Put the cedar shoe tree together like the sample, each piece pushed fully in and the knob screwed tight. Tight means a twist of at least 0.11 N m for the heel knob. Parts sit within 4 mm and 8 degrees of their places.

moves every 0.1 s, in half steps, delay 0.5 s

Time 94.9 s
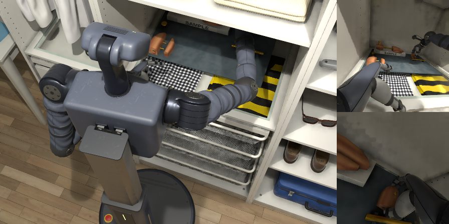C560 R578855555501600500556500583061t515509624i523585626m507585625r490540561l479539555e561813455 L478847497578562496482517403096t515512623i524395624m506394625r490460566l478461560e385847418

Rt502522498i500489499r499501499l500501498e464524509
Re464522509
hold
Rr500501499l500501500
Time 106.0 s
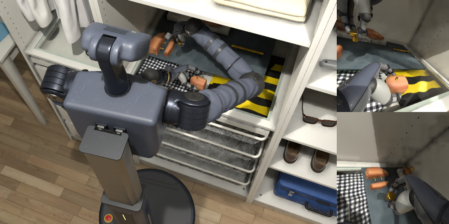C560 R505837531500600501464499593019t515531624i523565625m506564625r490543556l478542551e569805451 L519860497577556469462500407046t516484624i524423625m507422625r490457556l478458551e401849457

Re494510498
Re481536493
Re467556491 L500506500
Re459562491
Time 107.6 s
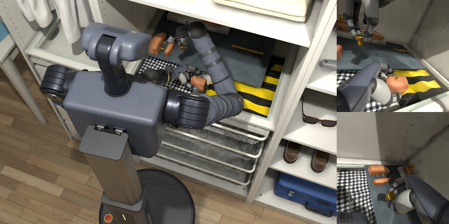C560 R505837530500600500464500593019t515530624i523564625m506564625r490543556l478542551e549828448 L520860497577556469462500407046t516484624i524423625m507422625r490457556l478458551e401848457

R543506404
R536514415
R530524428498502499500t500517494i499493498
R524530442
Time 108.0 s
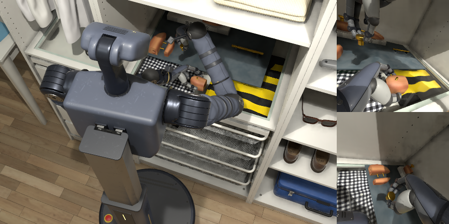C560 R507837525500600500465500594019t515530624i523565625m506564625r490543556l478542551e554830441 L519860497577555469462500407046t516484624i524424625m507422625r490457556l478458551e401848457

R520528458
R511518476
R504508493t501518494i499492498
hold
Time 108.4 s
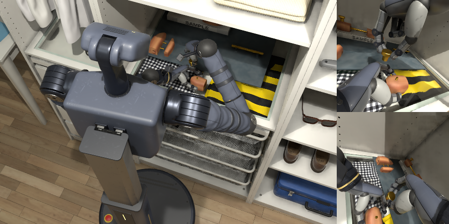C560 R516839505500600501466499594019t515530624i523565625m506564625r490543556l478542551e562830422 L520860497577556469462501407046t516484624i524424625m507422625r490457556l478458551e401848457

hold
hold
R504502501
R508504500
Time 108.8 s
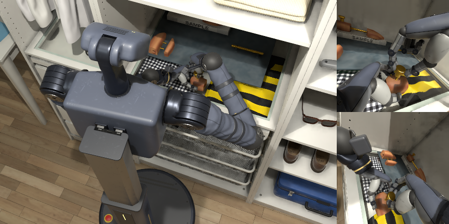C560 R519843497500600500466500594019t514530624i523564625m506564625r490543556l478542551e564830413 L520860497577556469462501407046t516484624i524424625m507422625r490457556l478458551e401848457

R506506500
R502508501
R502510501
R502510501t501517495i499493498
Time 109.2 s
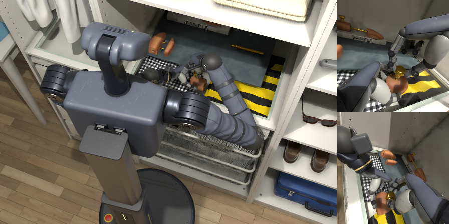C560 R519844497500600500466500594019t514530624i524564625m506564625r490543556l478542551e564830413 L520860497577556469462501407046t516484624i524424625m507422625r490457556l478458551e401848457

R502510501
R499510502
hold
Ri499494498m500492497
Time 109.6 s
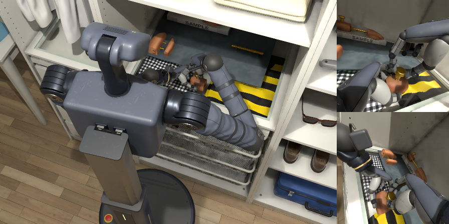C560 R520845497500600500466500594019t514530624i524564625m506564625r490543556l478542551e564830412 L520860497577556469462501407046t516484624i524423625m507422625r490457556l478458551e401848457

hold
hold
R502502501499538502500
R502504501499574502500
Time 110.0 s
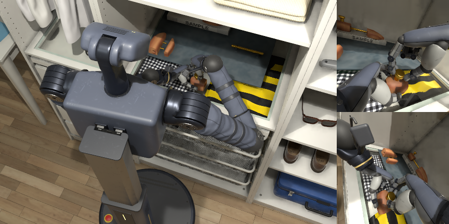C560 R519847497500600500466500594019t514529624i524564625m506564625r490543556l478542551e564830411 L520860497577556469463501407046t516484624i524423625m507422625r490457556l478458551e401848457

R501504502499590502500t502519494
R501502502498594499500
R501502502498594499500
R501504502498590499500
R502502501500574500500e418528540
R501502502501556498500e392532522
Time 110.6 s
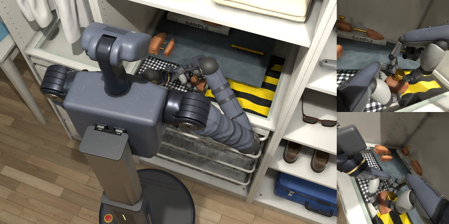C560 R519847497499600500500500600019t514530624i524564625m506564625r490543556l478542551e555837413 L520860497577556469463501407046t516484624i524423625m507422625r490457556l478458551e401848457

R501502502499546498500e359534509
R502502501498544499500t502516495e359522507
R502504501498536499500t501507499i499498500m500497499e401508506
R502504501498520499500t500499500i500501500m500501500e447500504 Lt501462488i498520496m499520495
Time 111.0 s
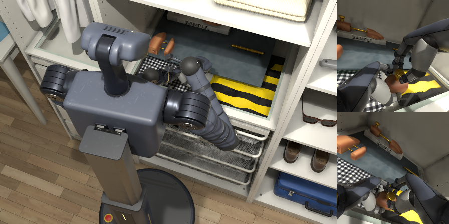C560 R519847497499600500561501580019t514529624i524564625m506564625r490543556l478542551e538845422 L520860497577556469462501407046t517484624i524423625m507422625r490457556l478458551e401849457

R502504501500474500500t500498500i500502500m500502500
R502504501500422500500t500497500i500503500m500503500
R504502499500394500500
R502500499502386501500i500501500
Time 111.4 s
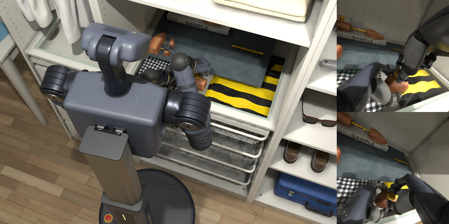C560 R519847497499600500583501555019t514529624i524564625m506564625r490543556l478542551e512850424 L520860497577556469462501407046t517484624i524423625m507422625r490457556l478458551e401849457

R500498500502386501500
R500498500502386501500m500501500r500499502l500499501
R502498501501386502500t501499500i500501500r500496504l501498505
R502498501501386502500r500499505l501499504
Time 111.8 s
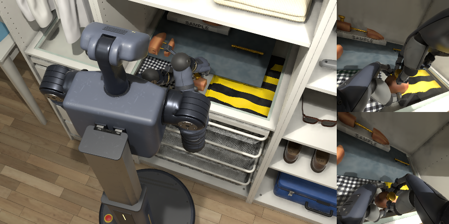C560 R519847497499600499562501578026t514526624i524566625m506567625r490543556l478542551e519850417 L520860497577556469462501407046t516484624i525423625m507422625r490457556l478458551e401849457

R501498502501386502500r500499503
R501498502501386502500i500501500r500500502l500500502e563458549
R502498501501386502500r500500502
R498498501501384502500r500500502l500500502e548448574
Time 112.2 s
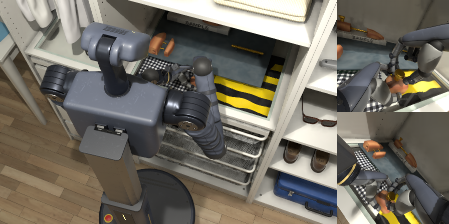C560 R520847497501600499484501599027t514525624i524567625m506568625r490542557l478541551e541845412 L520860497577556469463501407046t516484624i525423625m507422625r490457556l478458551e401849457

R499498502499384502500r500500502e564424582
R502498501499388502500t500503500i500499500m500498500r500499504l501499503e564408584
R504500501499420502500t500505500i500497500m500496500e543428562
R504500501499462502500m500496500r500500502e523460529
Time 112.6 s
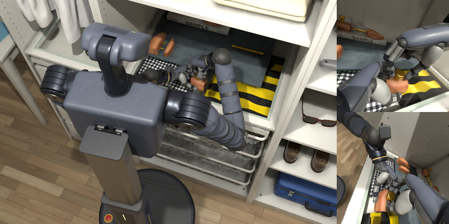C560 R520847497501600500416501554029t515525624i524568625m506568625r490541561l478540556e555836422 L520860497577556469463501407046t516484624i525423625m507422625r490457556l478458551e401849457

R502500499499522502500t500501500i500497500m501496500e526480480
R501500498500578500500t501503499i500499500m500499500
R503500497498608499500t502516495i499494498m500494497r500500498l500501498
R502500499499614502500t503527491i498489497m499489495r500500497l500500497
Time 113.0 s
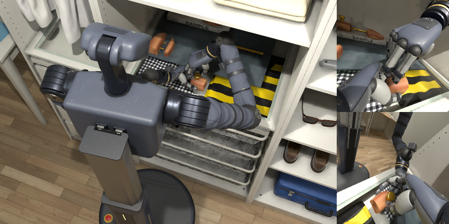C560 R520847498500600500403500476027t515526624i524568625m506567625r490540565l479539559e567820437 L520860497577556469463501407046t516484624i525423625m507422625r490457556l478458551e401849457

R500500500499614502500t504527490i498488496m499487494r500500497l501500497
R498500499500614500500r500500497l501501497e503514430
R498500499502614501500t504524491r500500497l501501498
R498500501502614501500t504523492i499489497m500488495r500500497l500500498e460550470
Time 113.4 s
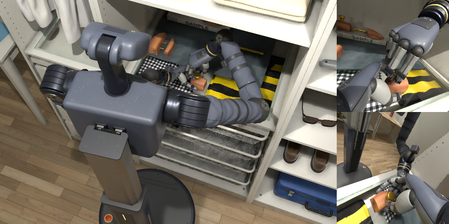C560 R520847497500600500400500504023t514528624i524566625m506565625r490540566l479539559e573818427 L520860497577556469462501407046t516484624i525423625m507422625r490457556l478458551e401848457

R499500502502614501500t503522493r500500497l500500498
R499500504500616500500t503521493i499490497m501489496l500500498
R499500504500616500500t503520493i498491497m501490496r500501497l500501498
R499500504500614500500t503519494i498492498m500492497l500501498e388570554
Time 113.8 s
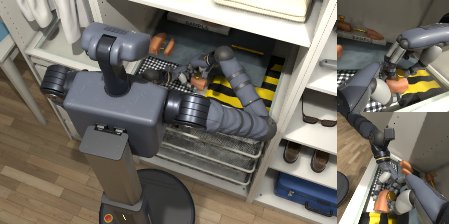C560 R520847497500600499436501577019t514531624i523565625m505564625r490540562l479540555e573821413 L520860497577556469462501407046t516484624i525423625m507422625r490457556l478458551e401849457

R499500504500590500500t503518494
R499498502500558500500t503517495i499493498r499501499l500501499
R498498506501538498500m500493497e406536516
R501500504501536498500r500502499e363548501
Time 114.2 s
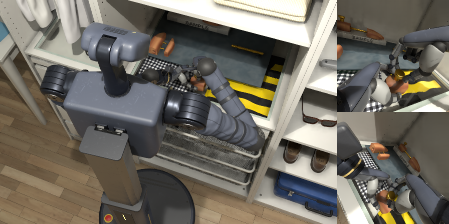C560 R520847497499600500514501599019t514530624i524565625m506564625r490540559l479540553e558835416 L520860497577556469462501407046t516484624i525423625m507422625r490457556l478458551e401849457

R500500500498536499500t503517495e367536501
R499500502498536499500e387518504
R501500502498534499500t502512497i499495499m500495498e407508507
R502500501500526500500t501503500i500499500m500499500e434504507
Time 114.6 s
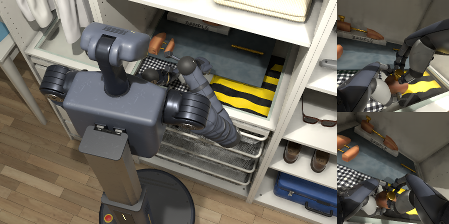C560 R520847497499600501564500576020t514529624i524565625m506564625r490541557l478541551e539844422 L520860497577556469462501407046t516483624i525423625m507422626r490457556l478458551e401849457

R500500500501506498500t500499500i500501500m500501500r500499500e467504499
R502500501501458498500t500498500i500502500m500502500e518504474
R502502501500412500500t500498500i500503500m500503500
R502502499500392500500i500502500
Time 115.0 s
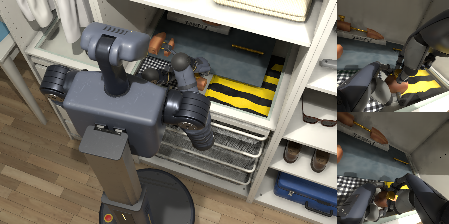C560 R520847497499600500582501558020t514529624i524565625m506564625r490543556l478542551e514849423 L520860498577556469462501407046t516483624i525423625m507422626r490457556l478458551e401848457

R502500499502388501500i500500499
R502498501502386501500t501499500i499500500r500499502l500499502
R500500500502386501500m500501500r500499506l500499503
R502500501501386502500i500501501m501501500l501497504
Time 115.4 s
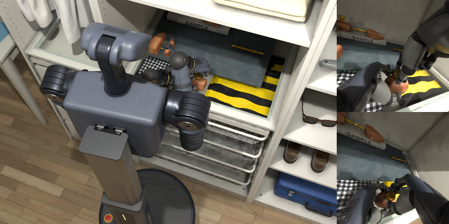C560 R519847498500600500572501569024t514527624i524566625m506566625r490542556l478542551e516850418 L519860498577556469462501407046t516483624i525423625m507422626r490457556l478458551e401848457

R502498501501386502500l501499505
R502498501499386502500r500500502l500500503e574458539
R502500501499386502500r500500502l500500503
R501500502499386502500
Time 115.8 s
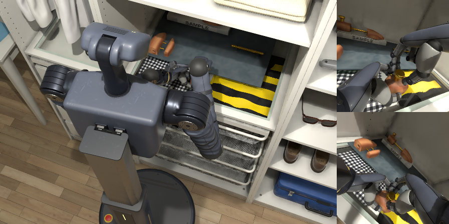C560 R520847497501600500498500600027t514526625i524568625m506567625r490541557l478541552e538846412 L519860497577556469463501407046t516483624i525423625m507422626r490457556l478458551e401848457

R501498502501386502500r500500502l500500502e551442577
R499498502501386502500r500500502e562420582
R504500501499396502500t500506500i500495500m500495500e559412581
R504500501498432501500t500501500e535438555
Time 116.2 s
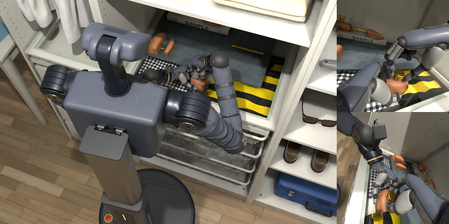C560 R520847497501600500418501557028t515525625i524568625m507568625r490541563l478540557e554837419 L519860497577556469463501407046t516483624i525423625m507422626r490457556l478458551e401848457

R502500501498480501500e522466519
R500500500500542500500t500508498i499498499m500498499
R502500499500588500500t501518495i499495498m499496498r500500497l501500498
R504500499500610500500t502523493i498492497m499493497
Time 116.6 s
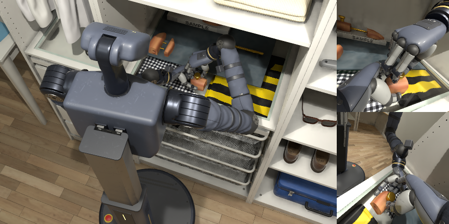C560 R519847497500600501401500488028t515525625i524568626m507568625r490541565l478539559e566822435 L520860497577556469463501407046t516483624i525423625m507422626r490457556l478458551e401849457

R502500499499614502500t504521493i499491497m499492496l501500497
R500500500500614500500t504521494i498489497m500490496r499500497
R500500500500614500500t504520494l500500498
R500500500502614501500r500500497l500500498
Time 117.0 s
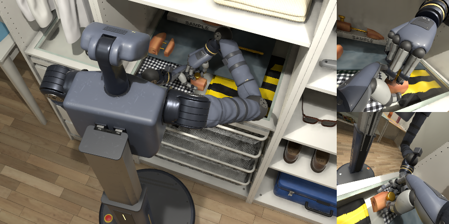C560 R520847498500600500400500490022t514527624i524564625m507565625r490541565l478540559e571818431 L520860497577556469462501407046t516483624i525423625m507422626r490457556l478458551e401849457

R499500502502614501500t503519494r500501497l500501498e454552479
R499500502500614500500t503517495m500491497l500501498
R499500502500614500500t503516495i499490497m500492497r500501497l500501498
R499500502500616500500i499491497l500501498
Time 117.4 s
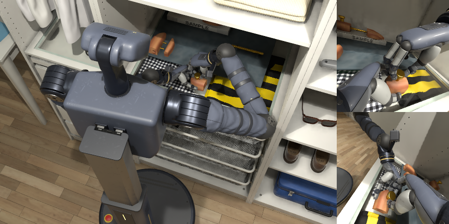C560 R520847497500600499425501567020t514530624i524565625m506565625r490541561l479540556e574820414 L520860497577556469462501407046t516483624i525423625m507422626r490457556l478458551e401849457

R501500502498608499500t503515495m500493497r500501498l500501498e387566556
R499500502499580498500t503515496i498492498m500493498
R499498502499552498500m500494498r499501499e431528533 Lt502462488i496521495
R499498504501538498500m500493498e387542510
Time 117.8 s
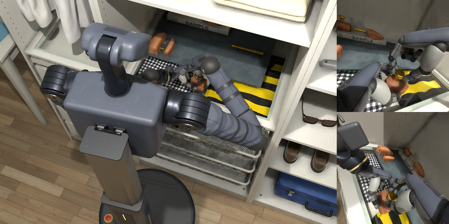C560 R520847497499600500499500600020t514530624i524565625m506565625r490541558l478541553e562832414 L520860497577556469462501407046t516483624i525423625m507422626r490457556l478458551e401849457

R501500502498536499500t503516495e363544499
R500500500498536499500e371530502
R500502500499536498500t503515496i499493498m499495498e390516507
R501502498498526499500t503514496i499494498e423508508
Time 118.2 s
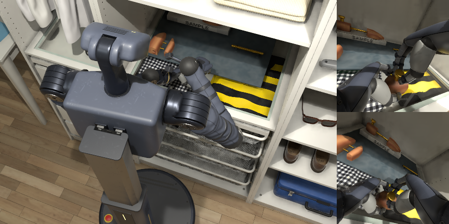C560 R519847497499600501561500579020t514529624i524564625m506565625r490542556l478542551e543842422 L520860497577556469462501407046t516483624i525423625m507422626r490457556l478458551e401849457

R500500500498512499500t503513496
R502500501
Ri499493498
Rt502514496
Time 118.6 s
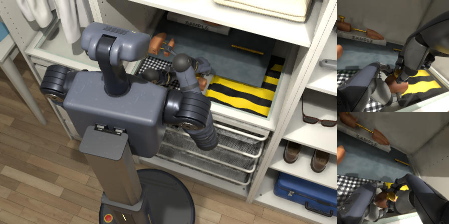C560 R520847498499600501580500560020t514529624i524564625m506564625r489543556l478542551e517849423 L520860497577556469462501407046t516483624i524423625m507422626r490457556l478458551e401849457

R500500500500504500500t501507498i499497499m500498499e487498501
R500498500501510498500t499500500i500501500m500501500e474498503
R500498500499482498500t500498500i500502500m500502500
R500500500498432499500t500497500i500503500m500503500
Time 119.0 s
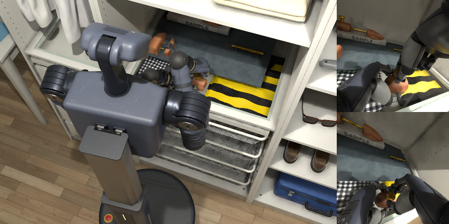C560 R520847497499600500585501553020t515529624i524564625m506564625r489543556l478542551e513850423 L520860497577556469462501407046t516483624i524423625m507422626r490457556l478458551e401849457

R502500499500398500500
R502500499500388500500
R501500498499386502500t500499500r500500503l501498502
R500500500499386502500r500499503l500499503
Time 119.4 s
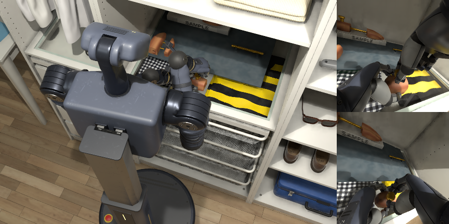C560 R519847497500600500586500551023t515528624i524566625m506565625r489543556l478542551e511850423 L520860497577556469462501407046t516483624i524423625m507422626r490457556l478458551e401849457

R500500500501386502500m501501500r500498507l501498506
R501500502501386502500r500499503
R502500501499386502500r500500502l500500503e584458527
R502498501499386502500r500500502l500500502
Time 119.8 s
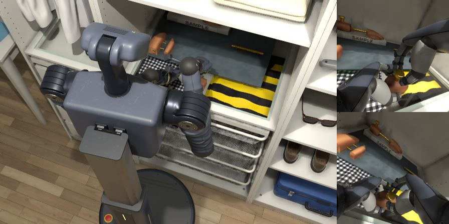C560 R520847497501600499530501595028t515525624i524568625m506568625r489543556l478542551e529849414 L520860497577556469463501407046t516483624i524423625m507422626r490457556l478458551e401849457

R499498502499386504500e549460561
R501500502499386504500r500500502e544452574
R499500502499386502500r500500502l501500501e561428579
R499498502499386502500i500499500r500499502e568408583
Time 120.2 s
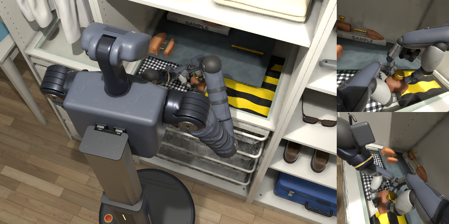C560 R520847497502600500449501586028t515525624i524568625m506569625r490541562l478539557e549841415 L520860497577556469463501407046t516483624i524423625m507422626r490457556l478458551e401849457

R504500501499412502500t500505500i500495500m500496500e548422567
R504500501498452501500t500501500e525454538
R502500499498510499500t500499500i500496500m500496500e525476492
R502500499500570500500t500506498i500498499
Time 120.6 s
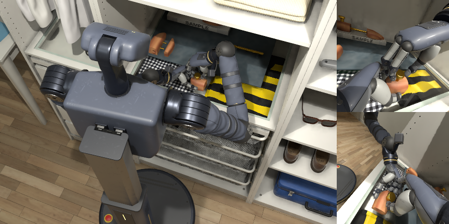C560 R519847497501600500402501519029t515525624i524568625m507569625r490541564l478539559e561829429 L520860497577556469463501407046t516484624i524423625m507422626r490457556l478458551e401849457

R502502499500604500500t501517496i499493498m499495498r500501498l500500498
R502500501502612501500t503527491i498488496m499490495r500500497
R499500502502614501500t504527490i498487495m499487494l501500497
R499500502502614501500t504525491i498486495m500486494r500500497
